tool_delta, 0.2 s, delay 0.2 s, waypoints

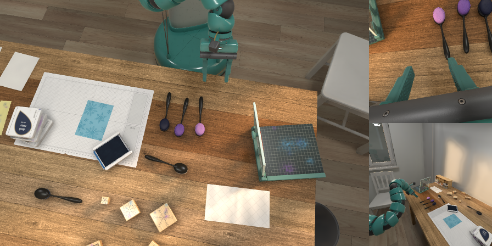R 97 743 421, -2 83 -56, -100 1 6, 60. Camera 848, -1 94 33, 100 1 0

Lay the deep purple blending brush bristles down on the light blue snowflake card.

R477586521490515510500
